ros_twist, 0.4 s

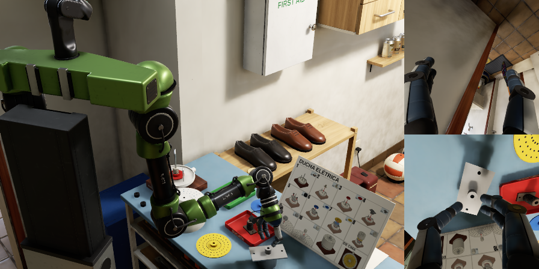R 288 -540 976, 0 0 -100, 65 76 0, 32, tips 0 -25 146, 12 24 147, -12 24 147. L 532 685 1113, 33 34 -88, -94 6 -33, 126, tips 0 75 145, 12 -74 147, -12 -74 147. Base. Camera -994 -765 2129, 82 30 -49, 34 -94 -2

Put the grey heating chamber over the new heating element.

right_twist: {linear: {x: 0.000, y: 0.000, z: 0.000}, angular: {x: 0.00, y: 0.00, z: 0.00}}
right_gripper: {position: 0.032}
right_thumb: {thumb_x: 0.000, thumb_y: 0.000, thumb_z: 0.000}
right_index: {index_x: 0.000, index_y: 0.000, index_z: 0.000}
right_middle: {middle_x: 0.000, middle_y: 0.000, middle_z: 0.000}
left_twist: {linear: {x: 0.000, y: 0.000, z: 0.000}, angular: {x: 0.00, y: 0.00, z: 0.00}}
left_gripper: {position: 0.126}
left_thumb: {thumb_x: 0.000, thumb_y: 0.000, thumb_z: 0.000}
left_index: {index_x: 0.000, index_y: 0.000, index_z: 0.000}
left_middle: {middle_x: 0.000, middle_y: 0.000, middle_z: 0.000}
cmd_vel: {linear: {x: 0.000, y: 0.000}, angular: {z: 0.000}}
